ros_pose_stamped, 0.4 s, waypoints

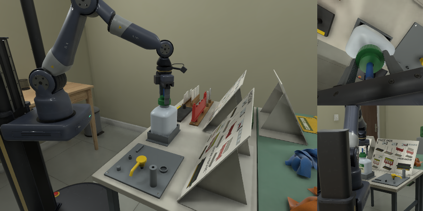R 566 19 188, 0 0 -100, 33 -95 0, 57. Camera 558 -749 450, -2 93 -35, 100 2 0
pose: {position: {x: 0.5657, y: 0.0192, z: 0.1877}, orientation: {x: -0.986, y: -0.165, z: -0.001, w: 0.001}}
gripper: {position: 0.0575}

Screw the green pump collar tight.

pose: {position: {x: 0.5655, y: 0.0187, z: 0.1879}, orientation: {x: -0.982, y: -0.190, z: -0.001, w: 0.005}}
gripper: {position: 0.0725}
